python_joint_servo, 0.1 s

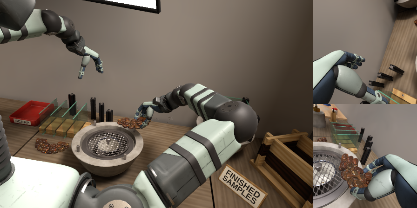R joints 134 48 40 93 20 -42 -47, 524 -179 1023, -30 41 -86, 80 59 0, 25, tips 13 16 105, 12 70 105, 5 38 52, -9 36 47. L joints 143 6 45 68 36 -39 -39, 601 34 1162, 1 1 -100, -87 50 0, 81, tips 13 10 103, 18 -89 104, 3 -89 105, -11 -90 102. Torso joints 686. Base. Camera -181 -263 1490, 88 4 -47, 10 -99 11
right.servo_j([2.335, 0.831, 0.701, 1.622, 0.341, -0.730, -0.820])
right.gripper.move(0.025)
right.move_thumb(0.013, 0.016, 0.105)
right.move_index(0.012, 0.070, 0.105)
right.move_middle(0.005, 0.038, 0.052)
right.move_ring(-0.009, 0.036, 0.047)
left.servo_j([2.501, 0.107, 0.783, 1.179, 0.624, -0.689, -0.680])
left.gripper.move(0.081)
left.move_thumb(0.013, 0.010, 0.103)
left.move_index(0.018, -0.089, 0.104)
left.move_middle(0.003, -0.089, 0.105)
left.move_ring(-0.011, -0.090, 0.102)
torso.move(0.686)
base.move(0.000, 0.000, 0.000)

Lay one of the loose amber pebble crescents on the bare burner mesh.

right.servo_j([2.297, 0.740, 0.689, 1.536, 0.276, -0.967, -0.973])
right.gripper.move(0.010)
right.move_thumb(0.014, 0.029, 0.103)
right.move_index(0.013, 0.058, 0.105)
right.move_ring(-0.008, 0.036, 0.047)
left.servo_j([2.501, 0.108, 0.784, 1.181, 0.624, -0.688, -0.680])
